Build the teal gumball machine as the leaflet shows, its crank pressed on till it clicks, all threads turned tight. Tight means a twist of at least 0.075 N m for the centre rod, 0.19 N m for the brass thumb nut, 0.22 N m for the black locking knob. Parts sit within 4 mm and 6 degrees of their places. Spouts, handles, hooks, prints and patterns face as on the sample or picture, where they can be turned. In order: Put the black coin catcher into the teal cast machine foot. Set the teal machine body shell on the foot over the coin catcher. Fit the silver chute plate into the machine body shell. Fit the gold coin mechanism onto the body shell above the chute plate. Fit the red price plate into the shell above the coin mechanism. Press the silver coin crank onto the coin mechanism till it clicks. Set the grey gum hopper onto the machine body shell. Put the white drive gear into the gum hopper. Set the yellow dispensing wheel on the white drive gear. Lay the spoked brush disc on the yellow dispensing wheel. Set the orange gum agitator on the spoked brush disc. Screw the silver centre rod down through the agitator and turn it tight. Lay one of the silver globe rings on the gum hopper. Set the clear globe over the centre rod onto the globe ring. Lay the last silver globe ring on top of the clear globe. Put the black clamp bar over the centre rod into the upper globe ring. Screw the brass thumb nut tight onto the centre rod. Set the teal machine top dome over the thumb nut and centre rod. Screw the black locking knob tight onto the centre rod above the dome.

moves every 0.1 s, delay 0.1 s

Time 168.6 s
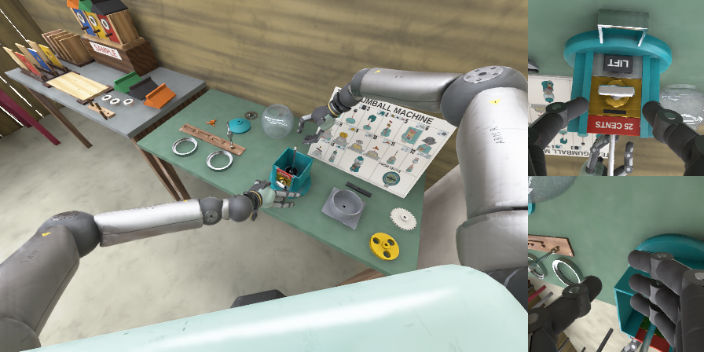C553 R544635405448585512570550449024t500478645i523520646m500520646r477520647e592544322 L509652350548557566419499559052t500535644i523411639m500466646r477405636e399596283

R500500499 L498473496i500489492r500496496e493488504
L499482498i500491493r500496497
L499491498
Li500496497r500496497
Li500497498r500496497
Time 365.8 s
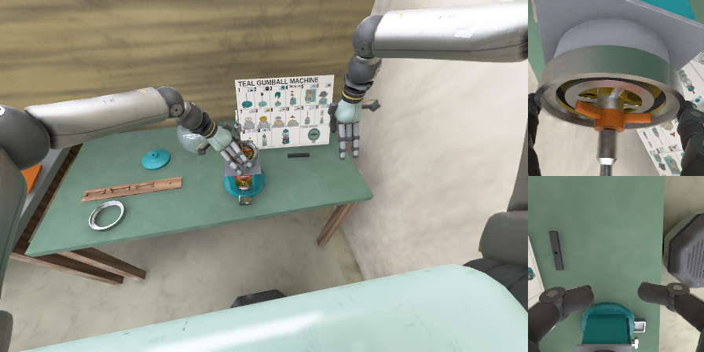C553 R564613375500600500515500401035t500472629i523599632m500526631r477603629e597518313 L477633379553582520466499594126t500569648i523396628m500421645r477397628e403547301

Lt500510496m500499499
Lt500508496m500503502
Lt500505497m500505502
hold
Lt500503498
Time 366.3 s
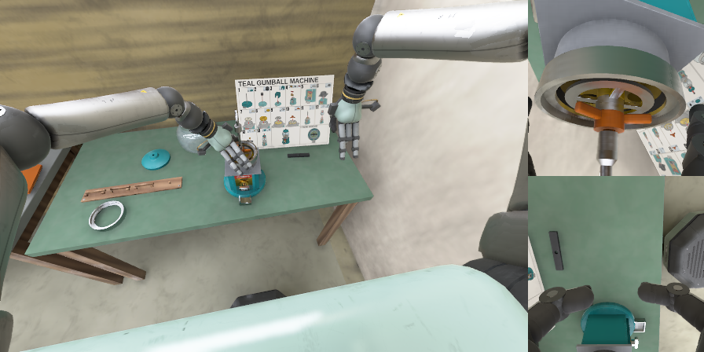C553 R564613375500600500515500401035t500472629i523599632m500526631r477603629e597518313 L477633379554582520466499594126t500579644i523396628m500419644r477397628e403547301

hold
hold
L499497499
L497494498
L492490496
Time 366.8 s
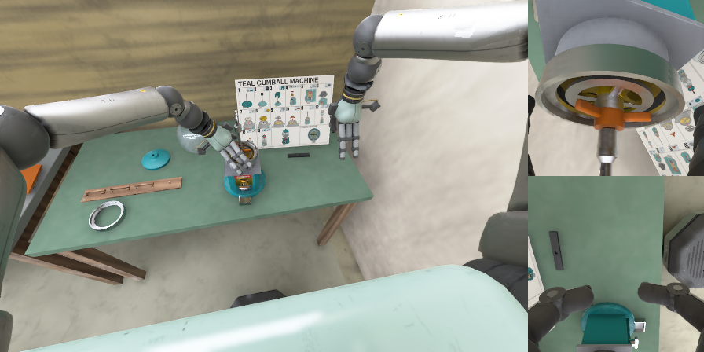C553 R564613375500600500515500401035t500472629i523599632m500526631r477603629e597518313 L476632379554582520466499594126t500581642i523396628m500420644r477397628e402547301

L486487494
L475486490
L464485486
L464475486
L470465488
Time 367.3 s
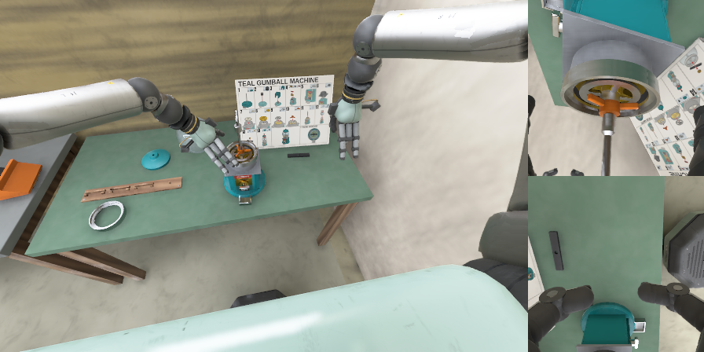C553 R564613375500600500515500401035t500472629i523599632m500526631r477603629e598518313 L462622374554582520466499594126t500581642i523396628m500420644r477397628e390541293

L478460491
L485461493500500501500
L490468495
L494479496e498487495
L497490498e500492498
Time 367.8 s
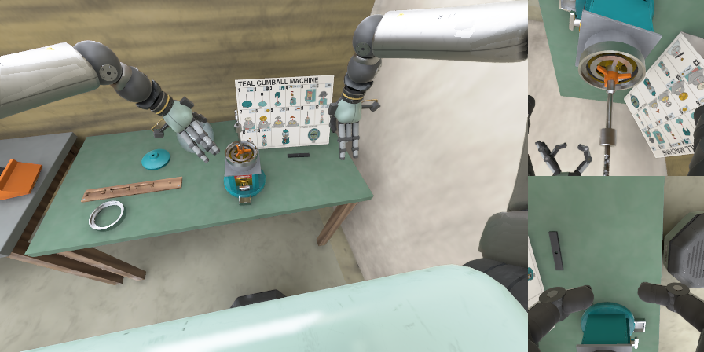C553 R564613375500600500515500401035t500472629i523599632m500526631r477603629e597518313 L454603370553582521466498594126t500582642i523396628m500420644r477397628e384531286

Le501497500
L500501499
hold
hold
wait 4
Lt500502499m500499499
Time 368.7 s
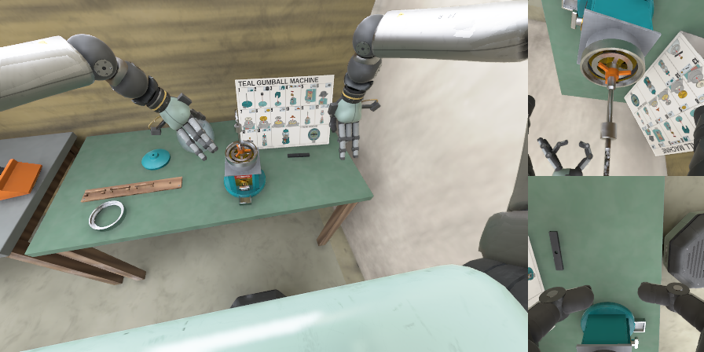C553 R564613375500600500515500401035t500472629i523599632m500526631r477603629e597518313 L453603370553582520466499594126t500582642i523396628m500420644r477397628e384530286

Lt500507495m500493496
Lt500514489i500501500m500485491
Lt500518485m500481487r500501500
Lt500516486i500501500m500484488
Lm500490492
hold
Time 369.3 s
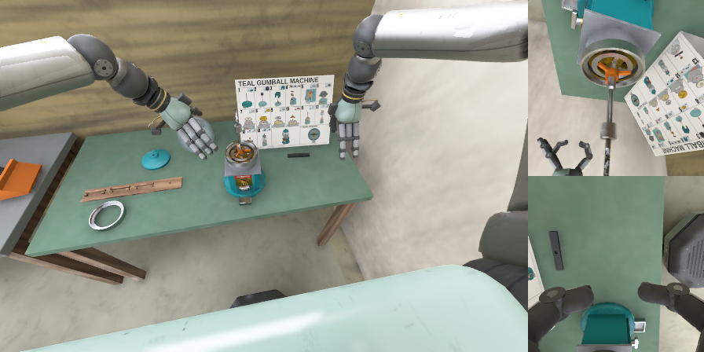C553 R564613375500600500515500401035t500472629i523599632m500526631r477603629e597518313 L453603370553582520466499594126t500599628i523399629m500400630r477400630e384530286

hold
L500501499
Lt500501499 B502502498
B507509492
B515519482
B523529473
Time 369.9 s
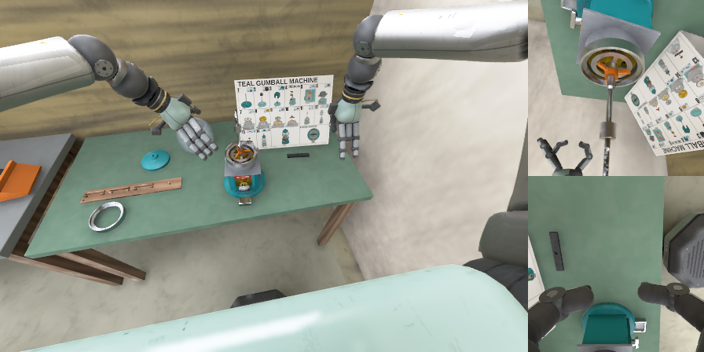C552 R564613376500600500515500401035t500472629i523599632m500526631r477603629e596518314 L453602371553582521466498594126t500602625i523399630m500398629r477400630e383530289

B530536467
B535542461
B538545457
B540548453
B540547454
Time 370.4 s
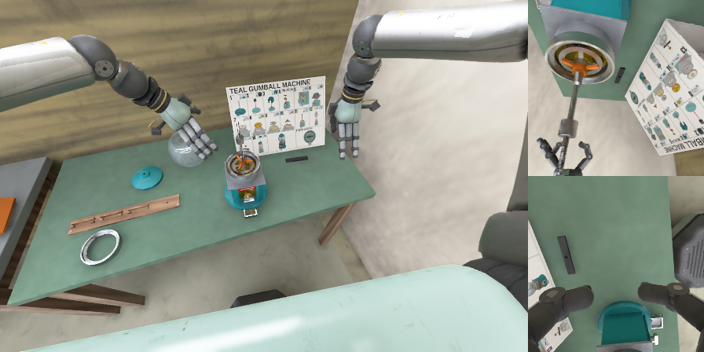C553 R564613375500600500515500401035t500472629i523599632m500526631r477603629e596518313 L453603371553582520466499594126t500602625i523399630m500398629r477400630e383530290

B539546456
B535541460
B530536465
B524529472
B517521480
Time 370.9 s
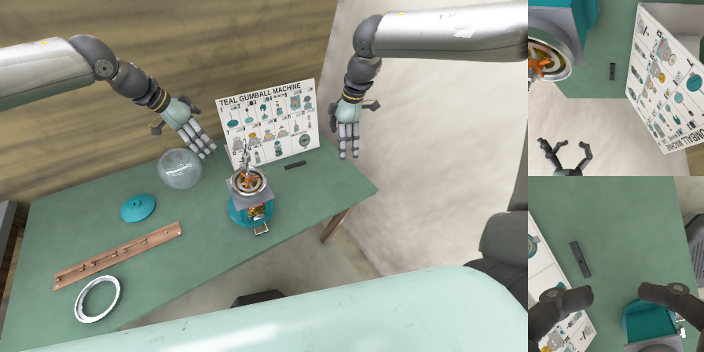C553 R564613375500600500515500401035t500472629i523599632m500526631r477603629e597518313 L454603370553582520466499594126t500602625i523399630m500398629r477400630e384530288

L501500498 B509511489
hold
hold
hold
hold
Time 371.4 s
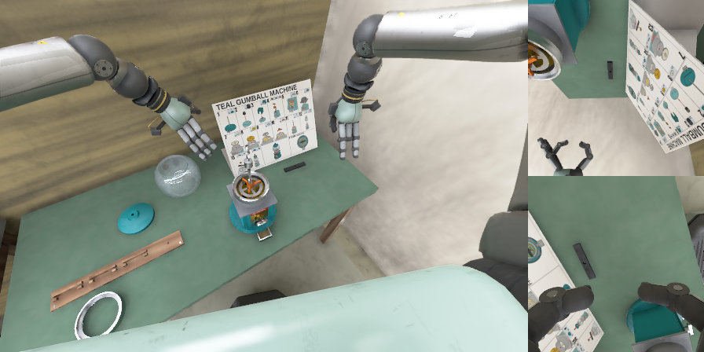C553 R564612375500600500515500401035t500472629i523599632m500526631r477603629e597518313 L453603370553582520466499594126t500602625i523399630m500398629r477400630e384530286

hold
hold
hold
hold
L497503499499497501500t500497503i500504502m500503502r500504502
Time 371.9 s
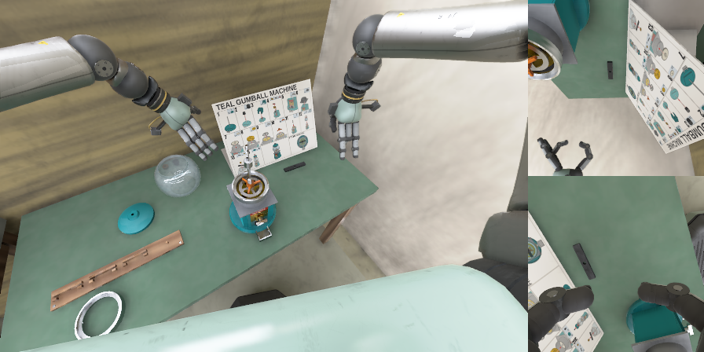C553 R564613375500600500515500401035t500472629i523599632m500526631r477603629e597518313 L454603370553582520466499594126t500602625i523399630m500398629r477400630e384530286

L492506498497494502500t500494506i500508504m500507504r500508504
L487510498496490503500t500490509i500510507m500511507r500510507
L484512498495487504500t500488510i500510507m500512508r500510507
L482514497493485504500t500487510i500511508m500512508r500511508
L481515497493485504500t500488509i500510507m500510507r500511507
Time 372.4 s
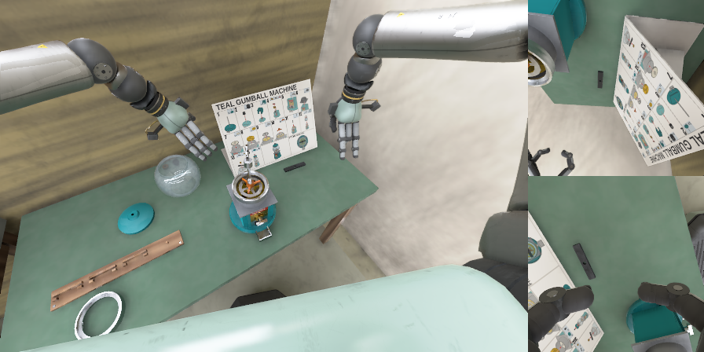C553 R564613375500600500515500401035t500472629i523599632m500526631r477603629e597518313 L447607370545586522450503587126t500593633i523411637m500409636r477411638e383531286

L481516497493484505500t500488508i500510506m500510506r500511507
L481516497492484505500t500488507i500507504m500510506r500506503
L481516497492484505500t500494503i500507503m500506503r500505503
L481516498493484505500t500496502i500505503m500505503r500505502
L480516498493484505500t500498501i500505502m500504502
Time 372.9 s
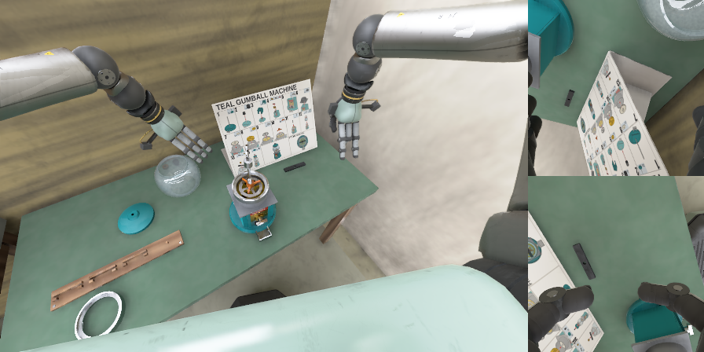C553 R564613375500600500515500401035t500472629i523599632m500526631r477603629e597518313 L436616369531593521426509567126t500579643i523423645m500422644r477423645e384533287

L480515498493484505500
L481515498493484505500t500498502m500503502
L481515497492484505500t500497502m500502501
L481516497492484505500t500498501i500502501r500503501
L481516498493484505500t500492503i500504502m500504501r500505502e512503510
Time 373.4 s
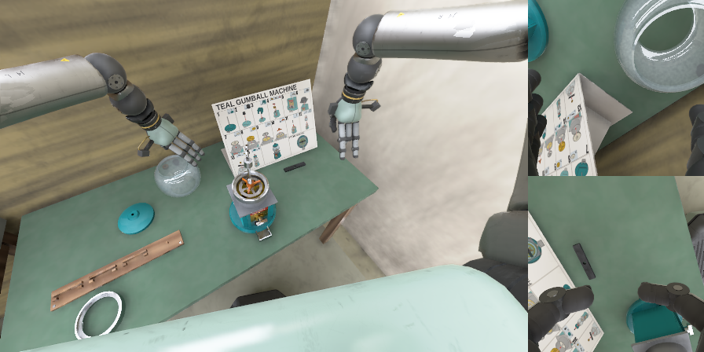C553 R564613375500600500515500401035t500472629i523599632m500526631r477603629e597518313 L425625368516598514409510539126t500577645i523427646m500426647r477426646e388536291

L480516498493484505500t500498500i500499500m500501500r500501500
L481515498493484505500i500499500r500499500
L482515498493485505500t500502499i500498499m500498499
L484513499494487504500
L488510498496490503500m500499500
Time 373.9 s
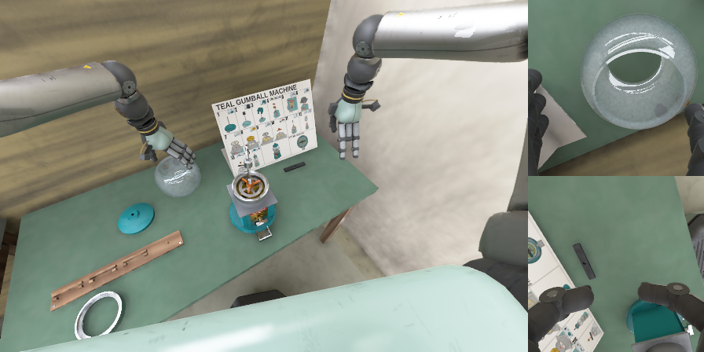C553 R564613375500600500515500401035t500472629i523599632m500526631r477603629e597518313 L414633367505600504401504510126t500574645i523428647m500427647r477427647e395539296

L491507498497493503500
L496503499
L499501499500499500500
hold
L500500499500500500500
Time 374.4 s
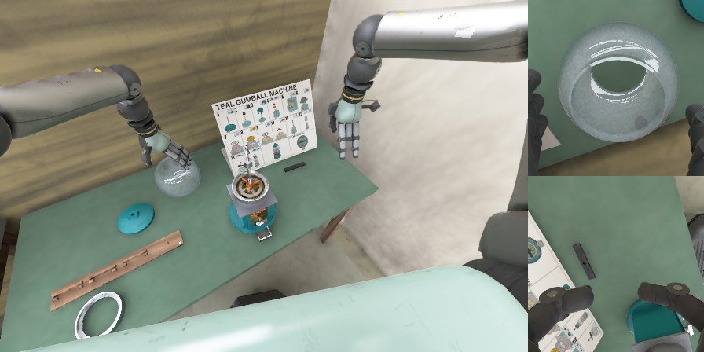C553 R564613375500600500515500401035t500472629i523599632m500526631r477603629e597518313 L411636366502600500400502501126t500575645i523427647m500427647r477427647e397541297

hold
L501501500
L500504506
L499508512
L498515510
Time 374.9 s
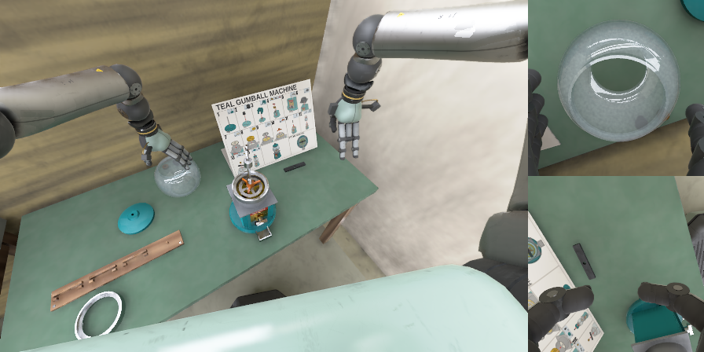C553 R564613375500600500515500401035t500472629i523599632m500526631r477603629e598518313 L411637369502600500400502501126t500575645i523427647m500427647r477427647e401542300

L499520506
L499520502
L500516499
L500509499
hold
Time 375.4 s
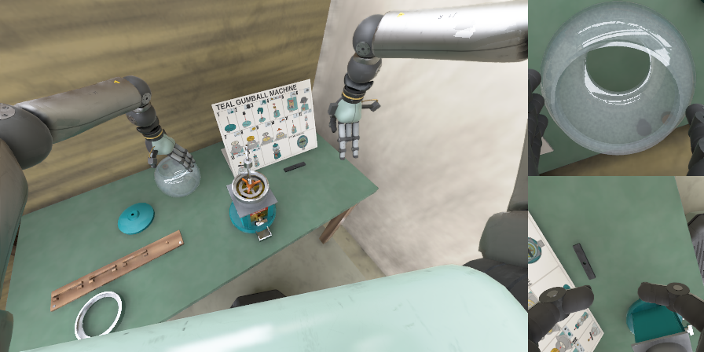C553 R564613375500600500515500401035t500472629i523599632m500526631r477603629e598518313 L411646371502600500400502501126t500575645i523427647m500427647r477427647e404548302

hold
hold
L500501497
L499500496
Lt500499500
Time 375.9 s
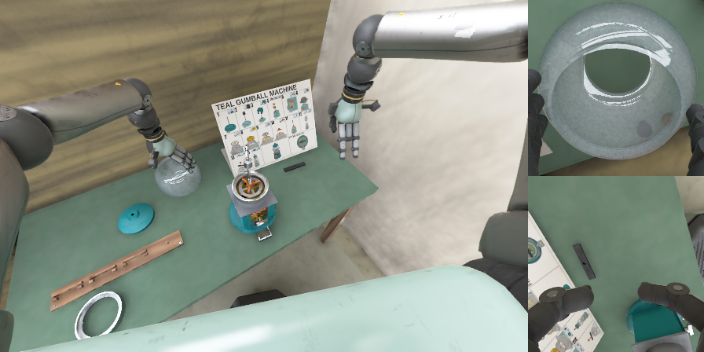C553 R564613375500600500515500401035t500472629i523599632m500526631r477603629e597518313 L410646371501600500400501501126t500575645i523427647m500427647r477427647e403548301

L500501498
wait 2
Lt500497500i500502500m500501500r500501500
Lt500494500i500505500m500505500r500505500
Li500505500
Lt500494501i500505500m500505500r500504500
Li500505500m500505500r500504500
Lt500495501i500505500m500506500r500505500
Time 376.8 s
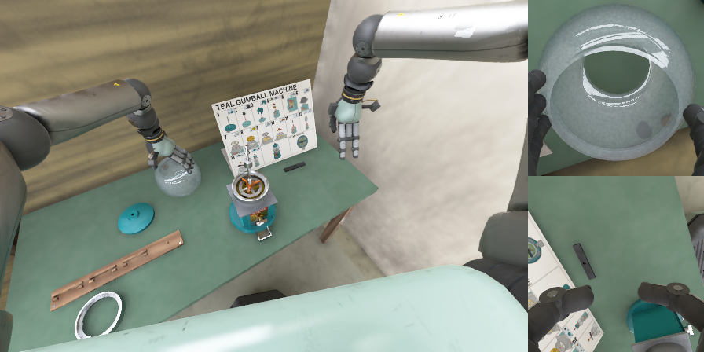C553 R564613375500600500515500401035t500472629i523599632m500526631r477603629e597518313 L411646371502600500400502501121t500571644i523435646m500432646r477434647e403548301

Lt500495501i500505500m500506500
Lt500494501i500506500m500507501r500505500
Li500506500m500507501r500505500
Lt500494501i500506500m500507501r500505500
Lt500494501i500507501m500507501r500506501
Lt500493501i500507501m500507501r500506501
Li500507501m500507501
Lt500493501m500507501r500506500
Lt500493501i500507501m500507501
Lt500492501m500507501r500505500
Lm500502501r500506501
Lt500492501m500502501r500507501
hold
Lt500492501
Lt500492501m500502500
Li500502500
hold
Lm500502501r500502501
hold
Lt500492502i500502501
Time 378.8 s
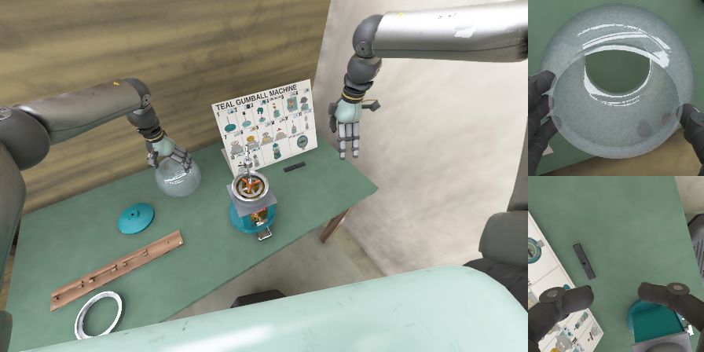C553 R564613375500600500515500401035t500472629i523599632m500526631r477603629e597518313 L410645371502600500400502501111t500564644i523440646m500436646r477440646e403548301

Lt500492502i500505501m500505501r500505501
Lt500478503i500513502m500513502r500512501
Lt500465501i500520502m500520503r500519502
Lt500461499i500522501m500522502r500521501
Lt500462499
hold
Li500521501r500520501
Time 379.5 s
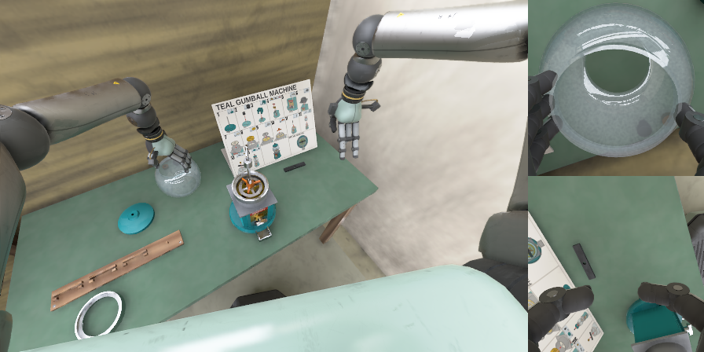C553 R564613375500600500515500401035t500472629i523599632m500526631r477603629e597518314 L410645371501600500400501501105t500561645i523442647m500438647r477443647e403547301

Lt500461498m500521502
hold
L499503498
L499495498
L499485498
L499471499500500500500
L498462497
L496454495e496472495
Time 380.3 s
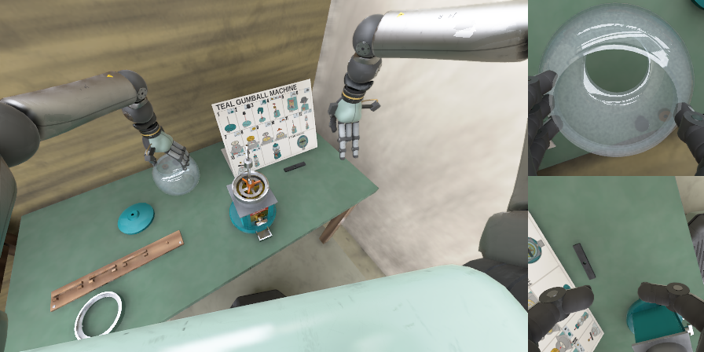C553 R564613375500600500515500401035t500472629i523599632m500526631r477603629e598518313 L410636370501600500400501501105t500561645i523442647m500438647r477443647e401541299

L493452493500501500500e496464492
L495448491e497460490
L501448488499501500500e500461489
L511450486e503462488
L520455485500501500500e505464488
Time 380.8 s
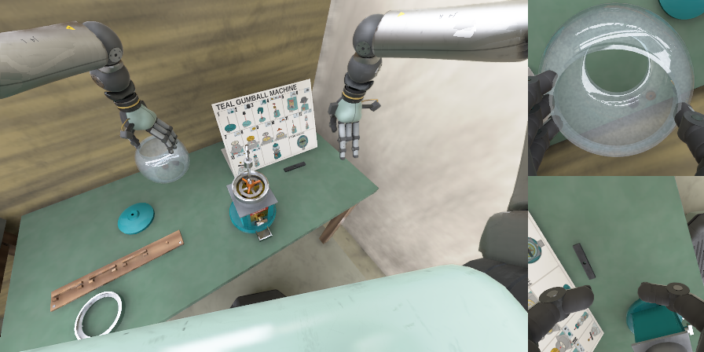C553 R564613375500600500515500401035t500472629i523599632m500526631r477603629e598518313 L409609366502600500400502502105t500561645i523442647m500438647r477443647e399520293

L528460483e507464487
L533463482e509468489
L536465481499501500500e513469489
L537466481e515471489
L537466481500501500500e517471488
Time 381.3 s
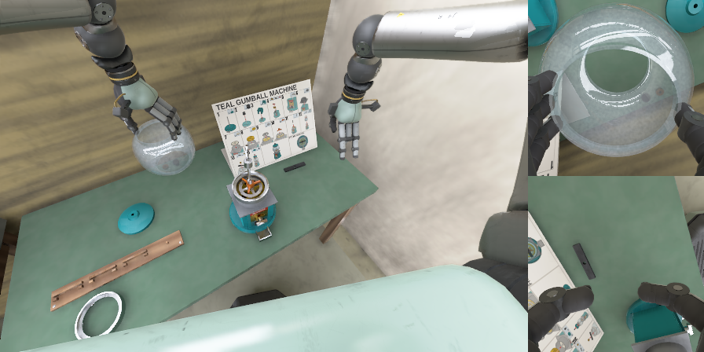C553 R564613375500600500515500401035t500472629i523599632m500526631r477603629e597518313 L426587357502600500400502504105t500561645i523442647m500438647r477443647e404502286

L536466481e517474488
L536465481e520474488
L537466481499501500500e522475488
L536467482e523477489
L537466482e525476485
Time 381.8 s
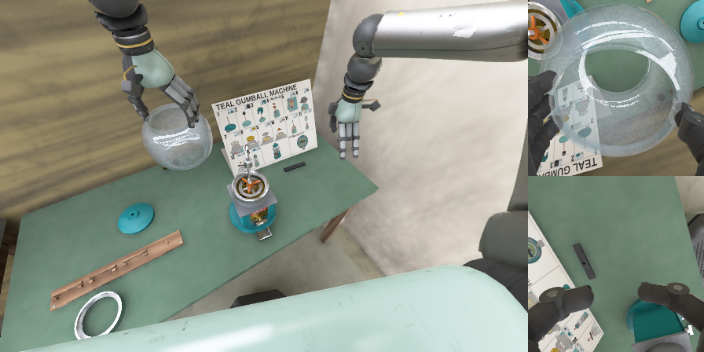C553 R564613375500600500515500401035t500472629i523599632m500526631r477603629e597518313 L447568348501600500400501506105t500561645i523442647m500438647r477443647e414487279

L536467482500501500500e526478485
L536466481e526481486
L535466481e529481483
L536466482500501499500e531481482
L536467482
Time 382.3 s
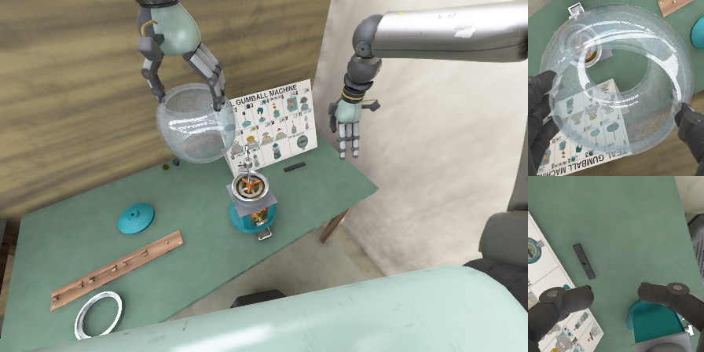C553 R564613375500600500515500401035t500472629i523599632m500526631r477603629e597518313 L467549338501600500400501507105t500561645i523442647m500438647r477443647e429476269

L536467482500501500500
L536466482e539486479
L536466482e542488476
L535466483500501500500e546493478
L533468490e549499482
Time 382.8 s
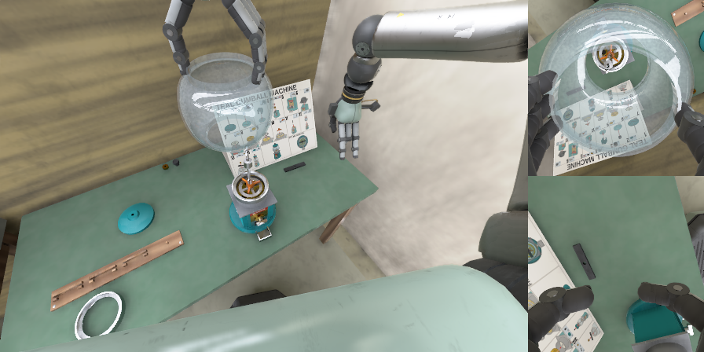C553 R564613375500600500515500401035t500472629i523599632m500526631r477603629e597518314 L487530329501600500400501508105t500561645i523442647m500438647r477443647e451469258

L518478510500501499500e544507496
L500492530
L485510537500502500500
L479526532500502500500
L483539513
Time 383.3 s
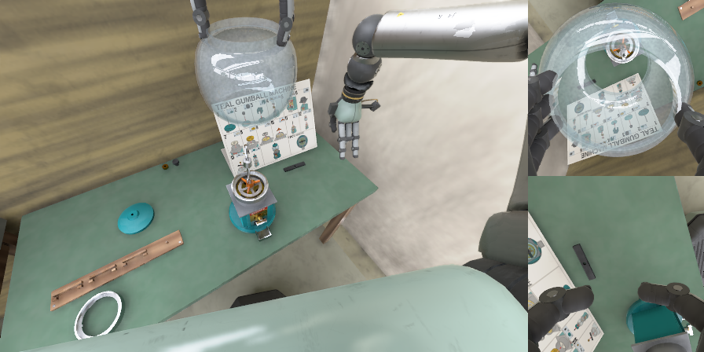C553 R564613375500600500515500401035t500472629i523599632m500526631r477603629e597518313 L491526340501600499401502511105t500561645i523442647m500438647r477443647e462475264

L491545495500501500500
L496542489
L498535492
L499531496
L500529497
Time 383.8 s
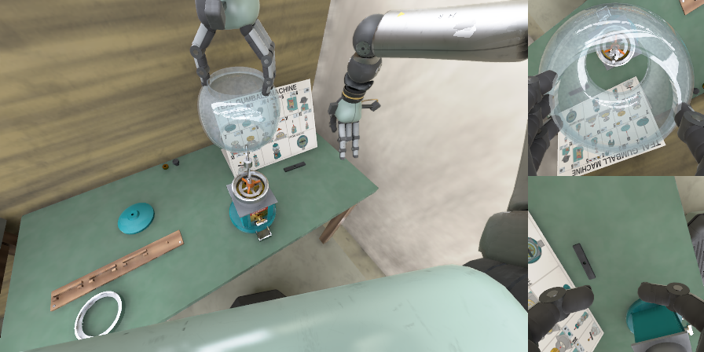C553 R564612375500600500515500401035t500472629i523599632m500526631r477603629e597518313 L487548340502600499401502512105t500561645i523442647m500438647r477443647e443478274

L500531498
L499534498
L499538498
L499539498
L500539498
